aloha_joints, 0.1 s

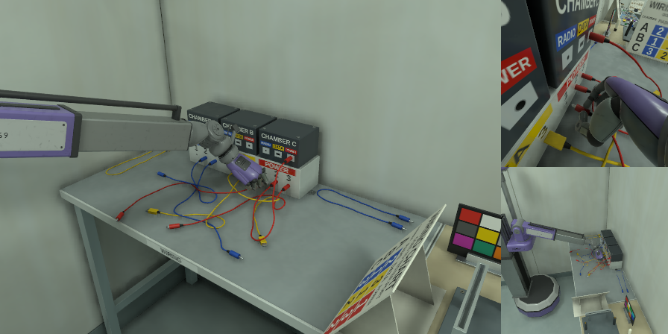R joints 0 72 282 -39 -50 112, 888 -79 790, 43 14 -89, 13 -99 -9, 0, tips 18 36 105, 19 57 104, 7 33 74, -8 29 66, -18 31 59. Torso joints 714. Base. Camera 95 -850 1423, 62 63 -46, 70 -71 -2
[-0.002, 1.250, 0.282, -0.679, -0.875, 1.958, 0.00, 0.018, 0.036, 0.105, 0.019, 0.057, 0.104, 0.007, 0.033, 0.074, -0.008, 0.029, 0.066, -0.018, 0.031, 0.059, 0.714, 0.000, 0.000, 0.000]

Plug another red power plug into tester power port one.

[0.002, 1.248, 0.279, -0.680, -0.849, 1.950, 0.00, 0.018, 0.042, 0.102, 0.020, 0.053, 0.101, 0.007, 0.033, 0.074, -0.009, 0.029, 0.065, -0.016, 0.031, 0.060, 0.714, 0.000, 0.000, 0.000]
